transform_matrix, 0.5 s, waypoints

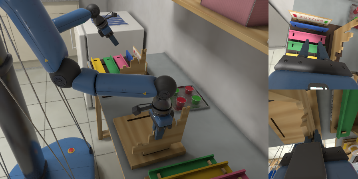R 511 -345 131, 2 1 -100, 14 -99 -1, 13. L 423 325 209, 54 9 -84, 16 -99 0, 30. Base. Camera 300 -854 738, 17 78 -60, 98 -18 5
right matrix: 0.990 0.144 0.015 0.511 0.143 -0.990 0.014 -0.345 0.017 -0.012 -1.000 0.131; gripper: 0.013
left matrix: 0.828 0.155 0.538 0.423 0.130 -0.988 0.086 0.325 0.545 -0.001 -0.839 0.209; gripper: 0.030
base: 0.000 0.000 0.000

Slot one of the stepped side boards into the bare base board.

right matrix: 0.990 0.140 0.018 0.511 0.140 -0.990 0.015 -0.345 0.020 -0.012 -1.000 0.119; gripper: 0.000
left matrix: 0.831 0.145 0.537 0.423 0.124 -0.989 0.074 0.325 0.542 0.005 -0.840 0.208
